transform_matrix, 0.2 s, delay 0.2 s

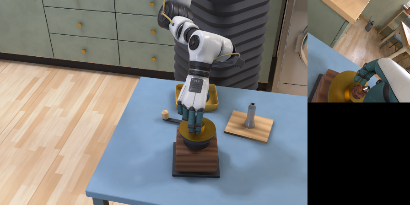R 508 -536 151, 0 0 -100, 64 -77 0, 40, tips 15 19 124, 24 74 125, 7 73 126, -10 40 66, -22 39 60. Base. Camera 1186 -1091 902, -68 41 -61, 54 84 -3
matrix: 0.768 0.641 -0.001 0.508 0.641 -0.768 -0.004 -0.536 -0.004 0.002 -1.000 0.151; gripper: 0.040; thumb: 0.015 0.019 0.124; index: 0.024 0.074 0.125; middle: 0.007 0.073 0.126; ring: -0.010 0.040 0.066; little: -0.022 0.039 0.060
base: 0.000 0.000 0.000

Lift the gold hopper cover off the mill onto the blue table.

matrix: 0.768 0.641 -0.001 0.509 0.641 -0.768 -0.004 -0.535 -0.004 0.002 -1.000 0.151; gripper: 0.021; index: 0.024 0.066 0.125; middle: 0.007 0.071 0.125; little: -0.021 0.039 0.059
